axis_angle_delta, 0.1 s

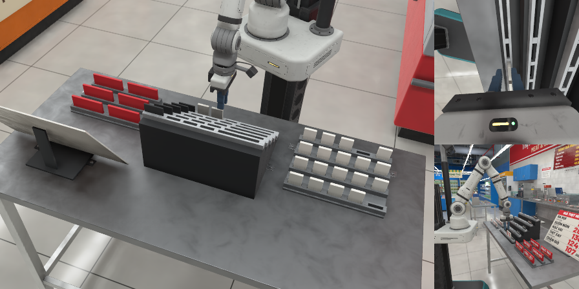R 446 109 83, 1 0 -100, 94 34 1, 20. Base. Camera 1303 768 957, -56 -44 -70, -64 77 3

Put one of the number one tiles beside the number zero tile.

position: -2.7 3.4 2.3; rotation: -0.75 0.50 -0.43 0.1
base: 0.0 0.0 0.0
